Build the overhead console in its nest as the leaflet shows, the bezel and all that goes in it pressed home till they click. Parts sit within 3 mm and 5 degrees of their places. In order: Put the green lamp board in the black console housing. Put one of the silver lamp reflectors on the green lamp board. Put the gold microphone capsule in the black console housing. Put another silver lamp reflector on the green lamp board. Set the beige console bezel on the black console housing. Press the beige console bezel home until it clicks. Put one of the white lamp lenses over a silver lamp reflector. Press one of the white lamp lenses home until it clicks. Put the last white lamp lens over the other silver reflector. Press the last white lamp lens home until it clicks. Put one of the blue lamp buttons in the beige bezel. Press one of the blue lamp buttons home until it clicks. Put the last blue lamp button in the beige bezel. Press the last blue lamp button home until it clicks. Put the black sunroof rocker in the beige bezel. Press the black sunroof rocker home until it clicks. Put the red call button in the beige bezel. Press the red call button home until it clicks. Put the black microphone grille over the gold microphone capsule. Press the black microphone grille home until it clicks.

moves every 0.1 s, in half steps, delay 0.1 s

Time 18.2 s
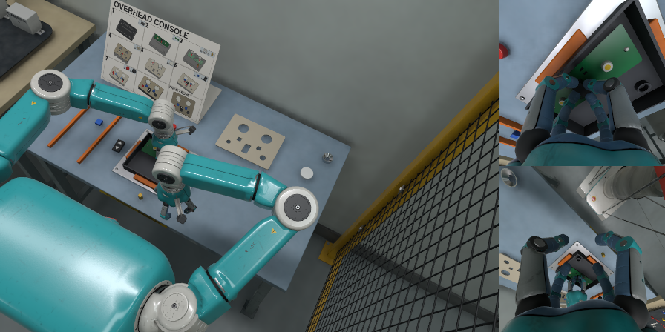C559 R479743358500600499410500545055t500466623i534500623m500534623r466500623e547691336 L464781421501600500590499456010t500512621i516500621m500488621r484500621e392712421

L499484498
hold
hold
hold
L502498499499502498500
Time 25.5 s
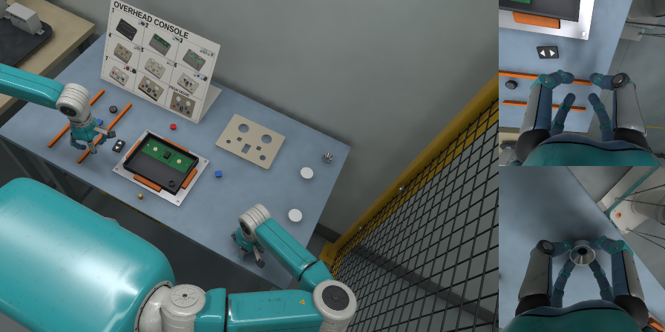C559 R531789346500600500410500544036t500476623i524500623m500526623r476500623e570713289 L409763414499600501543501410035t500524623i524500623m500476623r476500623e338697418

Rt500512495i486500494m500484494r514500494
Rt500512495i484500493m500483493r516500493
Rm500484493
hold
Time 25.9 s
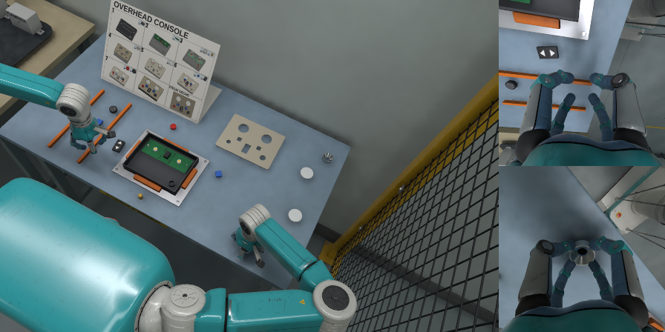C559 R531789346500600500410500544032t500478623i523500622m500524623r477500622e570713289 L409763414499600501543501410035t500524623i524500623m500476623r476500623e338697418

hold
R499484498
R499466498
R497442500
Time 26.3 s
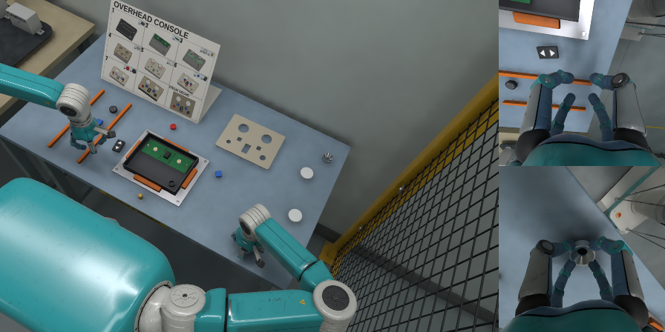C559 R531787346500600500410500544032t500478623i523500622m500524623r477500622e570711288 L409763414499600501543501410035t500524623i524500623m500476623r476500623e338697418

R497432500e498462494
R499452498e498470497
hold
R502496499
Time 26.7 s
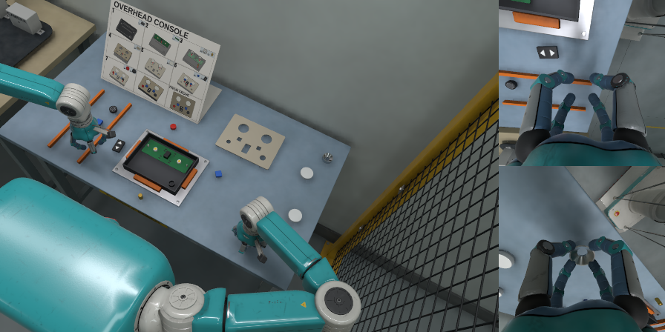C559 R531776346500600500410500544032t500478623i523500622m500523622r478500622e570706287 L409763414499600501543501410035t500524623i524500623m500476623r476500623e338697418

hold
R498494501
R492472506500494500500
R484452515500488500500
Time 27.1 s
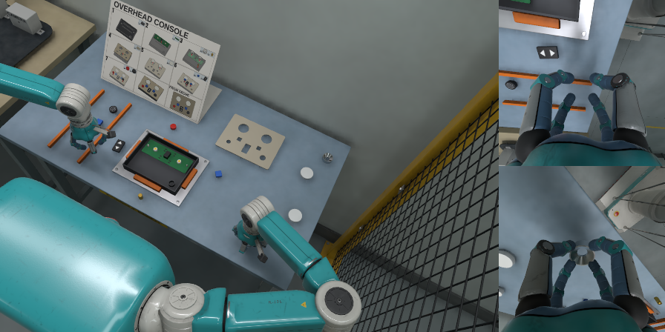C559 R531776347500600500410500544032t500478623i523500622m500523622r478500622e570705288 L409763414499600501543501410035t500524623i524500623m500476623r476500623e338697418

R466448540500484500500
R447458565500482500500
R436476580500480500500
R431490583500480500500
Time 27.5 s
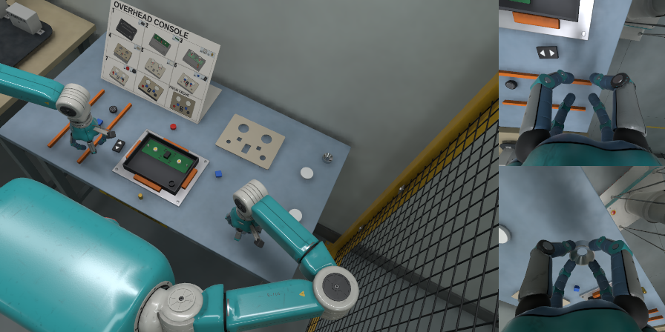C559 R523766357500600500405500532032t500478623i523500622m500523622r478500622e567705304 L409763414499600501543501410035t500524623i524500623m500476623r476500623e338697418

R431496583500480500500
R431496581500480500500e456506599
R431496581501482502500
R432496582503482500500
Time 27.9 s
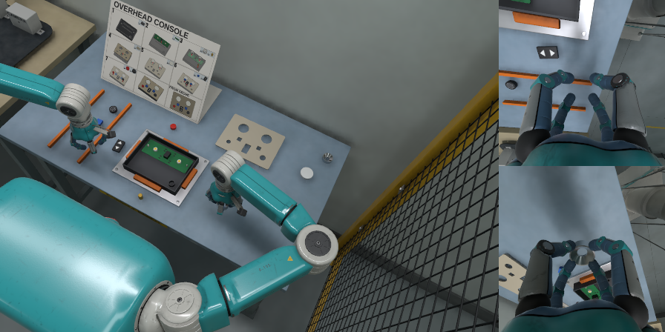C559 R508766376500600499402500518032t500478623i523500622m500523622r478500622e557708327 L409763414499600501543501410035t500524623i524500623m500476623r476500623e338697418

R432498582502480499500
R432498582500480500500
R432496582500480500500
R433498579503480500500
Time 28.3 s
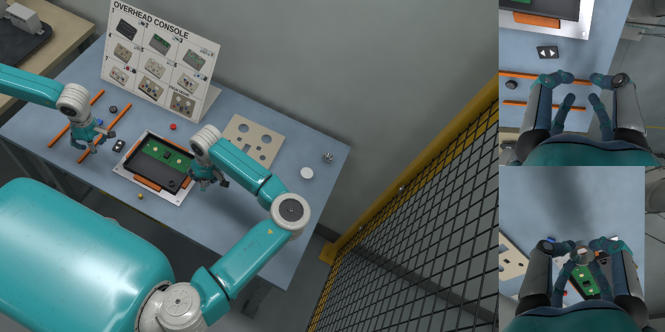C559 R493766394500600499400500503032t500478623i523500622m500523622r478500622e541710345 L409763414499600501543501410035t500524623i524500623m500476623r476500623e338697418

R433504579503480500500
R436512577503480500500
R446530564502482499500
R461546547502482499500
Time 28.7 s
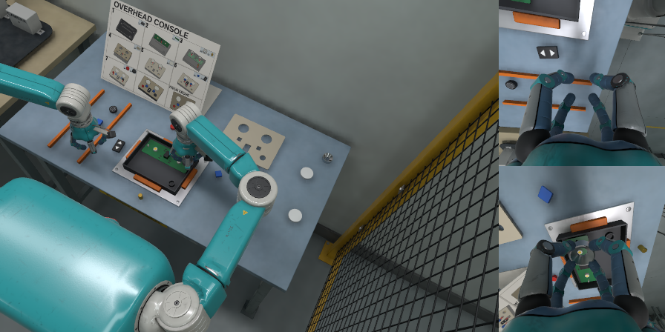C559 R479768412500600499401500488032t500478623i523500622m500523622r478500622e523713356 L409763414499600501543501410035t500524623i524500623m500476623r476500623e338697418

R480548526501484502500
R493538511501488502500e484516505
R497522502
R497504500502498499500
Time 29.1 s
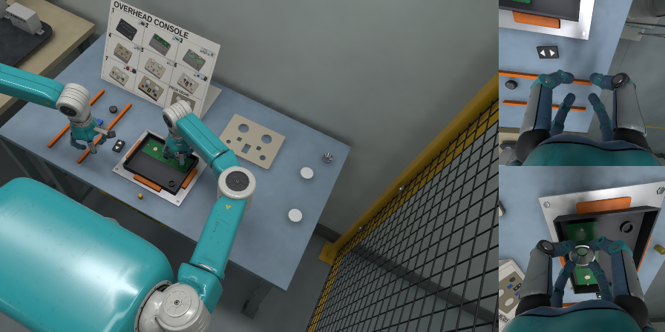C559 R475778417500600499403500477032t500478623i523500622m500523622r478500622e517717358 L409763414499600501543501410035t500524623i524500623m500476623r476500623e338697418

hold
R500496497
R500500497
R496508495501500502500
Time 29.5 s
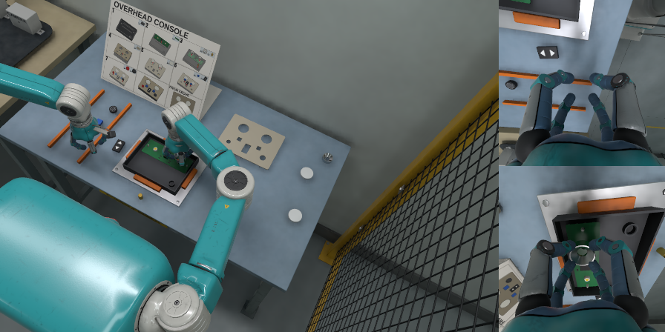C559 R474778417500600500403500477032t500478623i523500622m500523622r478500622e517717358 L409763414499600501543501410035t500524623i524500623m500476623r476500623e338697418

R493516495502500503500
R496518495
R499514498
R499512498
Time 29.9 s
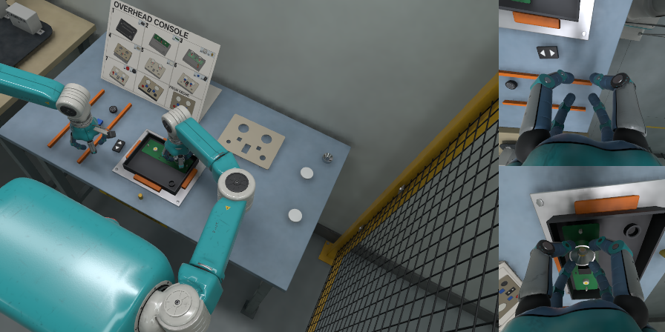C559 R474782416499600501403499477032t500478623i523500622m500523622r478500622e517719358 L409763414499600501543501410035t500524623i524500623m500476623r476500623e338697418

R499510498
hold
R500500497
hold
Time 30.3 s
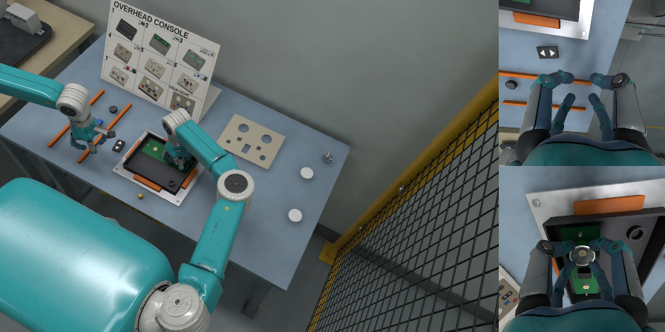C559 R474784416499600501403499477032t500478623i522500622m500523622r477500622e517720358 L409763414499600501543501410035t500524623i524500623m500476623r476500623e338697418

hold
Rt500505498i493500497m500492497r507500497
Rt500499500i499500500m500499500r501500500
Rt500498500i501500500m500501500r499500500
Rt500497500i503500500m500503500r498500500
Rt500497500i504500500m500504500r497500500
R500498500i503500500m500503500r497500500
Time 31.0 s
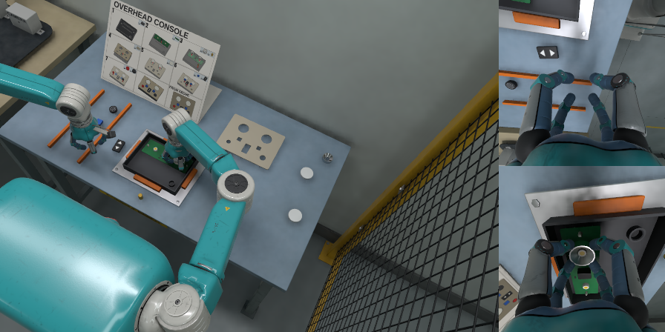C559 R474784416499600501403499477037t500476623i525500622m500526623r475500623e517720358 L409763414499600501543501410035t500524623i524500623m500476623r476500623e338697418

Rt500497500m500501500r498500500
Rm500501500r498500500
Ri501500500
Rt500499500
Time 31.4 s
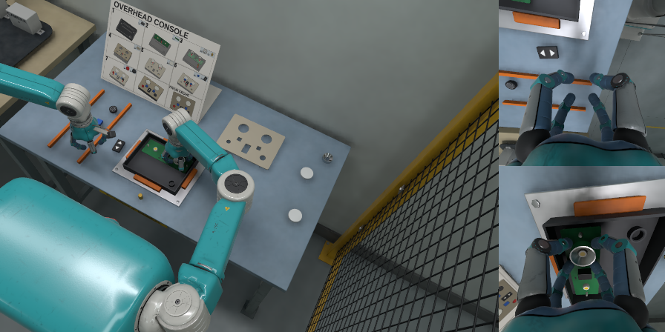C559 R474784417499600501403499477042t500472623i527500622m500528623r473500623e517720358 L409763414499600501543501410035t500524623i524500623m500476623r476500623e338697418

hold
Ri501500500
hold
R499490498 L510498490
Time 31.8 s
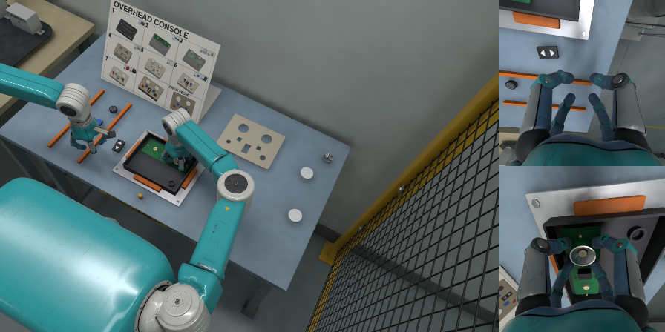C559 R474784417499600501403499477043t500472623i528500622m500528623r472500623e517720358 L409763414499600501543501410035t500524623i524500623m500476623r476500623e338697418

R499480498i500500501 L530500473500502500500
R500464497 L553500458500506500500
R500450497 L572500443500506500500
R506440498t500494500i506500500m500506500r494500500 L578502435500506500500
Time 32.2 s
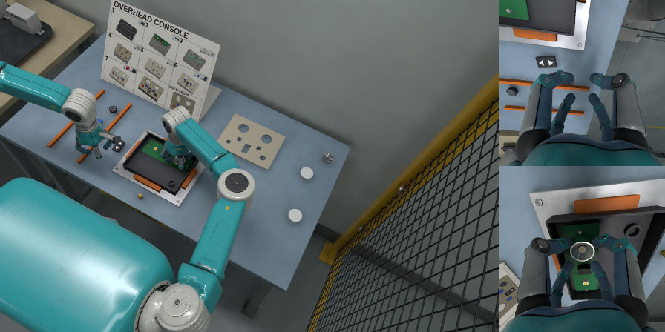C559 R474779416499600501403499477043t500472623i529500623m500528623r472500623e518717358 L417764408499600500541501409035t500524623i524500623m500476623r476500623e350699422

R519440495 L580504434500506500500e606508518
R544448491 L582506432500506500500e610504509
R574458484i502500500 L582510432500506500500
R597472481 L572520440502506499500
